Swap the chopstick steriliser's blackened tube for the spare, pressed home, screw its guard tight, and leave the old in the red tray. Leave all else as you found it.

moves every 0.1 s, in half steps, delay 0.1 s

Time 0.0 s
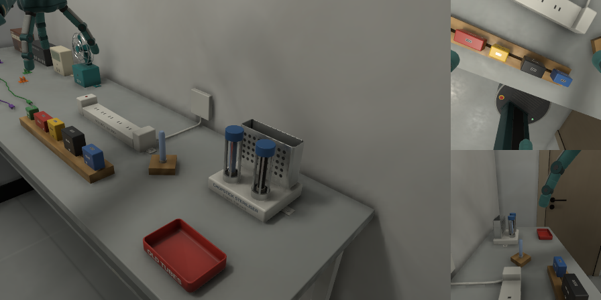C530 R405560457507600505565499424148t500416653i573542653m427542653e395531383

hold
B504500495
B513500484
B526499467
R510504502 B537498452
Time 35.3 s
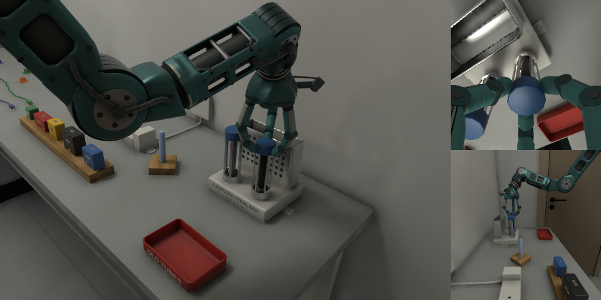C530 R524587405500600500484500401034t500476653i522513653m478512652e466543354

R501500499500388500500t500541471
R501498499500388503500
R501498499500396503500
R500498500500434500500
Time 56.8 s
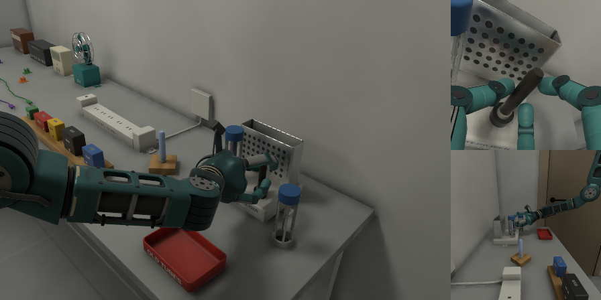C530 R524603402574531560563500422027t500477653i520512653m484509653e437556334

Ri495497500m505497500
Ri494497500m505497500
Ri495497500m505497500
Ri494497499m501500499
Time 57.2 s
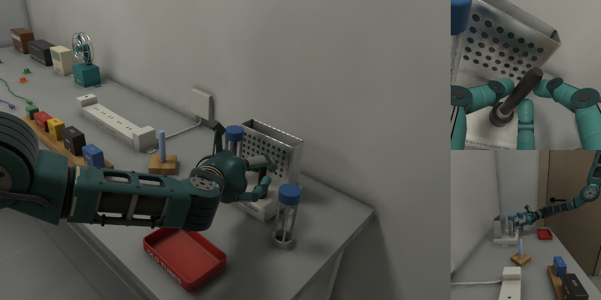C530 R524603402574531560563500422019t500477653i515508653m489507653e437556334

Ri494497499m500500499
Ri495497499
Ri495497500
Rt500510496i490494494m511493494
Rt500526487i472484477m530483477
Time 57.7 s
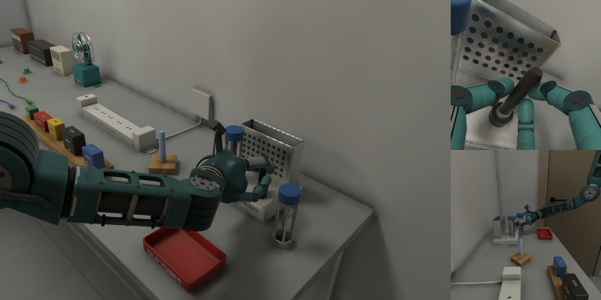C530 R524603402574531560563500422015t500476653i509505653m489507653e437555334

Rt500538474i461477455m541476456
Rt500541470i460477451m540477454
Ri461477453m538478456
Ri462478455m537478458
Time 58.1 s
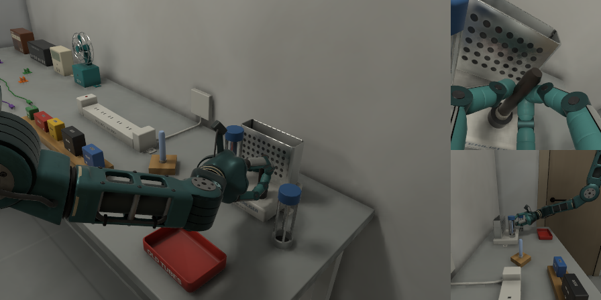C530 R525603402574531560563500422006t500479652i505503650m494503649e437555334

R496496498t500540472m537478458
R496484498m537478458
R496468498
R496448498
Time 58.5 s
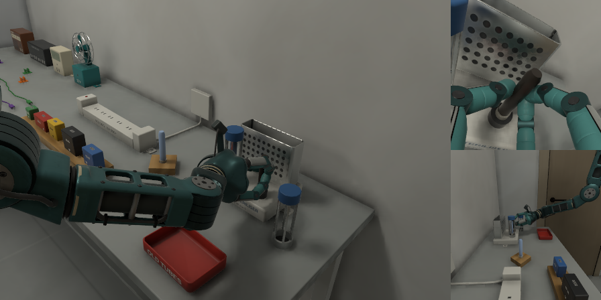C530 R525603402574531560563500422006t500479652i505503650m494503649e437556334

R492450494501500501500t500540471i463477455m536478459
R492462491500504508500i463477456m536478459
R490476487498508516500i463477456m536477460
R482494481496512525500i463477456m536477460
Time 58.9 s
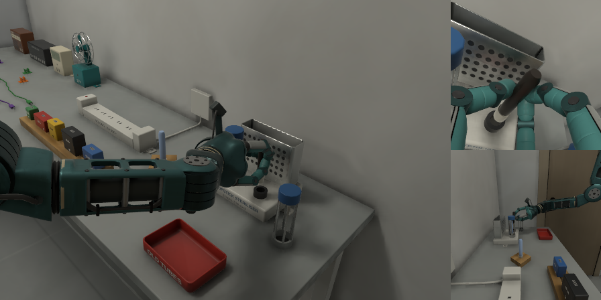C530 R524594402574532560563501422006t500479652i505503650m495503649e432556332

R475506474498514532500i463477456m536477460
R471512469498516535500i463477456m536477460
R473512468498518535500i463477456m536477460
R474514470498516535500i463477456m536477460
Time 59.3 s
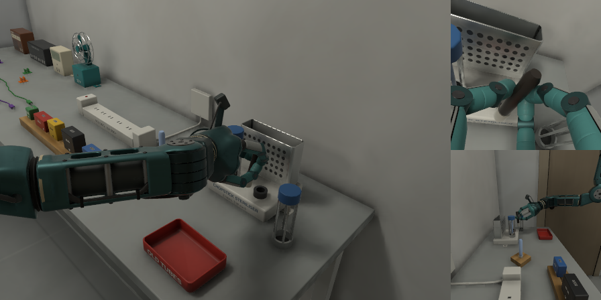C530 R519594396570551551552512416006t500479652i505503650m495503649e426556330

R474516470496516537500i463476456m536477460
R475516471496516537500i464476456m536477460
R475514471495516535500i464476456m535477461
R473516471495516535500t500540470i464476456m535477461
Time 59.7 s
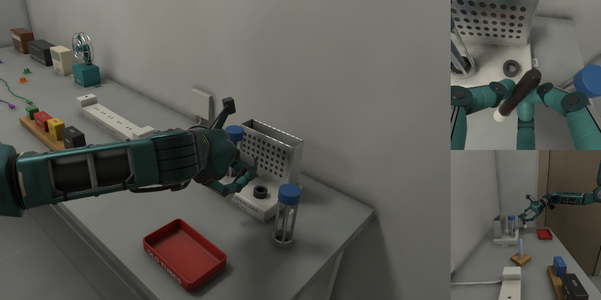C530 R513597390561567542539521410006t500479652i505503650m495503649e422556329

R474514470498518535500i464476456m535476461
R474514470498518535500i464476456m535476461
R474516470496516537500i464476456m535476461
R475516471496516537500i464476456m535476461
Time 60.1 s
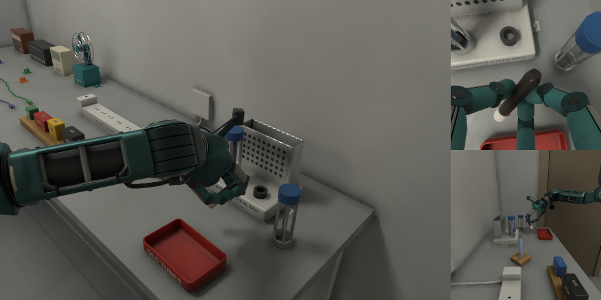C530 R507601382544584533519527406006t500479652i505503650m495503649e421556329

R477514470495516535500i464476457m535476462
R477516470495516535500i464476457m535476462
R475516468496516537500i464476457m535476462
R474516470498516535500i464476456m534476462
